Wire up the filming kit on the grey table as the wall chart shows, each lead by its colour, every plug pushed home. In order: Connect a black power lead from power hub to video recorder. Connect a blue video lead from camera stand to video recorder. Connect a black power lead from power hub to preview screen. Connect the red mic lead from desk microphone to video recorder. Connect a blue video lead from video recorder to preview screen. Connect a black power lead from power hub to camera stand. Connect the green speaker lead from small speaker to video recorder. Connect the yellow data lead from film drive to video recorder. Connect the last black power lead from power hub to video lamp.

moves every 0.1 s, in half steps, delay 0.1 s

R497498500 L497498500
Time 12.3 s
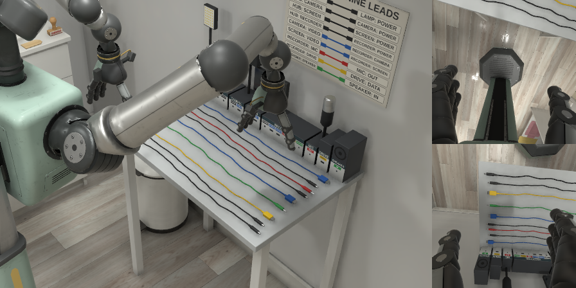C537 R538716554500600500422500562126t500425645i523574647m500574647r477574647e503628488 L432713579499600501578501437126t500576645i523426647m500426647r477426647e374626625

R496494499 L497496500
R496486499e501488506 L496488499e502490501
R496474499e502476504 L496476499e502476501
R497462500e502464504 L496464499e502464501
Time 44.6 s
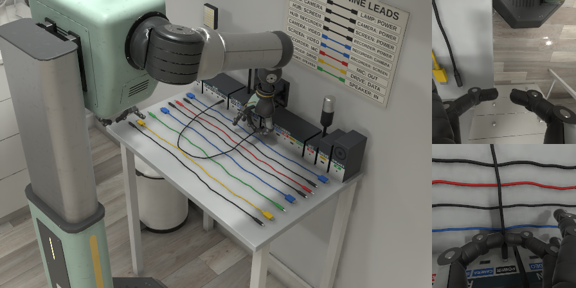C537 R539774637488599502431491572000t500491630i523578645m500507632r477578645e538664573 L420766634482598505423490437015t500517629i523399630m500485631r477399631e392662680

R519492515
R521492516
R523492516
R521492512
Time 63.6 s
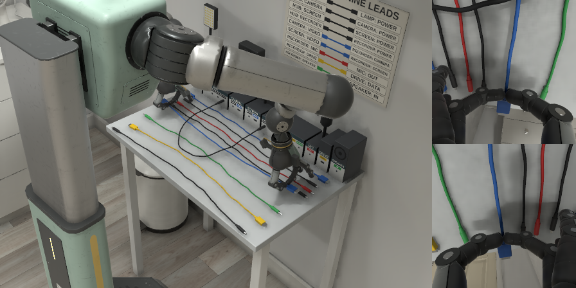C537 R557772566518598495575490566000t500489629i523583643m500506631r477583642e564659511 L464772670497598518426510434000t500511629i523418643m500494631r477413641e408660680

R470484476500496500500i500498501 L471484474500504500500
R455478462500488500500e502488473 L458480460500512500500m500510494r500499499e473488507
R441474450502478501500e500486463 L446476446500520500500e466484508
R431472444502472501500e498488455 L437472436498526499500e458486506
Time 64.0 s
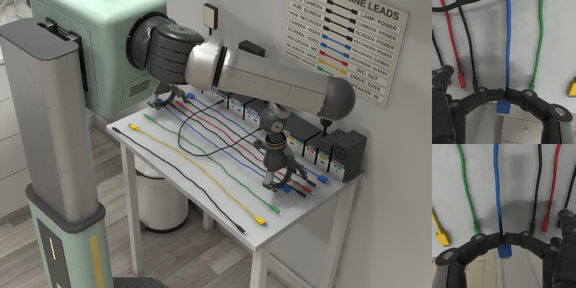C537 R550769560518598496570490570000t500489629i523582644m500506631r477578645e564657505 L457769664499598519422510439000t500511629i523422645m500494631r477414642e402658681

R422470439500470500500e496492454 L432470429498530499500e456490505
R420468438499470502500e494494458 L434466430498530499500e460490502
R426466444499470502500e495492460 L437464434498530499500e467490502
R443462458502472501500i500499500m500490494e496488467 L451456444498526499500t500494496m500511493e474484501
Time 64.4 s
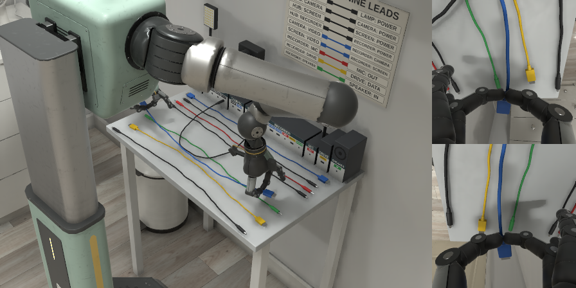C537 R533762547518598501553490584000t500489629i523581644m500506631r477578645e562655495 L443762649504598517410511458000t500511629i523422645m500494631r477416643e392656682

R464460482502472501500e499486481 L475452460499528502500t500494497m500510494e492482502
R491464525499464502500 L525458484498536503500m500511493e523482504
R510468563499454502500i500498501 L570472503498544503500t500493496m500512493e550478506
R512468580499448502500t500506496m500489493 L598486515498550503500t500494496m500511493
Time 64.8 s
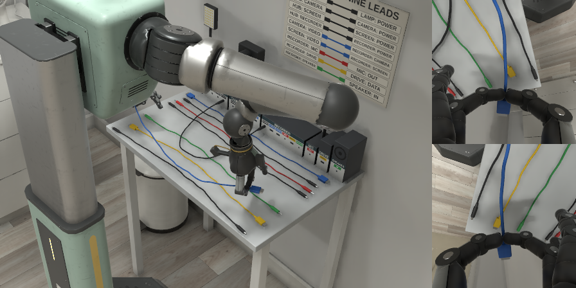C537 R527754548516598506529489595000t500489629i523580644m500506631r477578645e563652496 L442753642507599515402510482000t500511629i523422645m500494631r477416643e396651683

R504470581501448503500t500508496m500487492 L605498514497554505500t500492496m500513492
R504480585501446503500t500509495i500499500m500485491 L606506512497554505500t500491495m500515490
R511492589501446503500t500510494m500484489 L606510512496556502500t500490494m500517489
R514502591501446503500t500511493m500482487 L605514514497556501500t500489493m500519487e567496488
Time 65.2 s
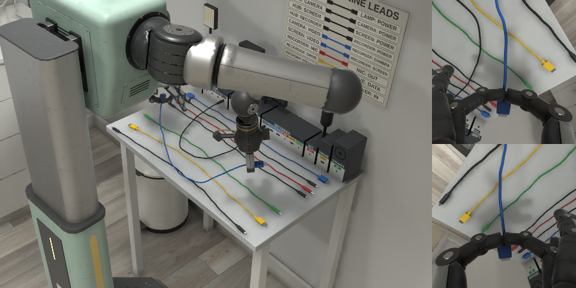C537 R530749564512599511494490599000t500490629i523578645m500506631r477578645e565650504 L463753645508599511402506517000t500510629i523422645m500494631r477416643e407650682

R519506592502446501500t500512492m500480486 L603518518497554501500t500488492m500520486
R519510592502446501500e501498558 L604524520498556503500
R522514591502448501500m500481486e499498562 L604528520499554502500t500488493m500518487
R526522591502456501500t500512492m500480485e495504564 L603534522497542501500t500491494i500499499m500515490r500494496
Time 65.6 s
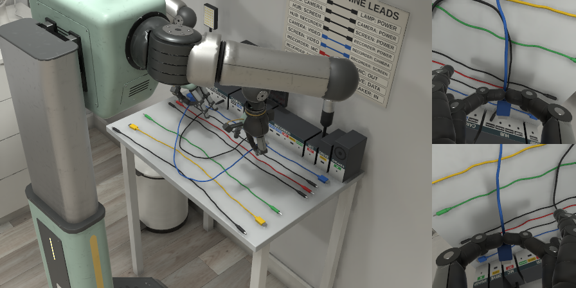C537 R534751587504599515450489586000t500490629i523577645m500506631r477578645e565649520 L489758649509600504420505560000t500510629i523422645m500494631r477416643e428651676

R528530588502466501500 L596540525500530500500t500493496i500496498m500511493r500493495
R529538581502482501500 L585546528500516500500t500495498i500493496m500508496r500491494
R527542569 L570548526t500496498i500490495m500506496r500490493
R524536546 L549540523501500498500i500490494r500490493
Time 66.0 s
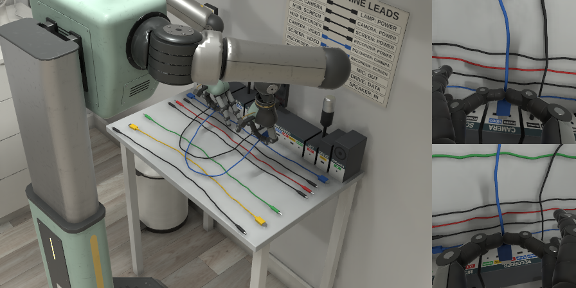C537 R541759606499599515434488574000t500490629i523578645m500506631r477578645e563654534 L510768654508600501433505574000t500511629i523418643m500494631r477413641e444657666

R516526525t500511493i500501500m500483488 L527528518i500492495m500507495r500492494
R507512508t500508495i500503499m500486491r500502499 L508512509t500495497i500495497m500508495
R500502500t500506497i500504498m500490494r500503498 Lt500494497i500499500m500509495r500497498
Rt500504498i500504498m500494496r500505498 Lt500494496i500503502m500510494r500500499
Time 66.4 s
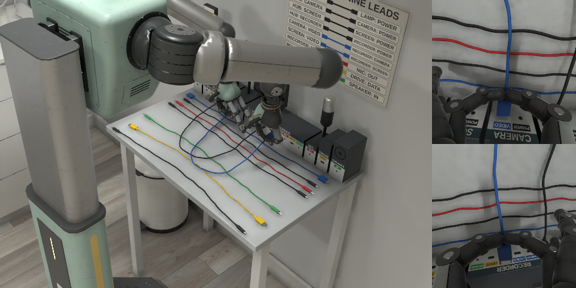C537 R544764611499599516434488574000t500490629i523579645m500506631r477578645e561656537 L516773657509600501433505574000t500510629i523409638m500494631r477406637e447660663

Ri500506497r500507497 L498498499501500498500i500506504m500511493r500502501
Ri500506497m500494496r500507497 Li500507504r500504503
Ri500506497m500493496r500505497 Li500507504r500507504
Ri500502499m500492495r500501499 L496498500i500507504r500507504
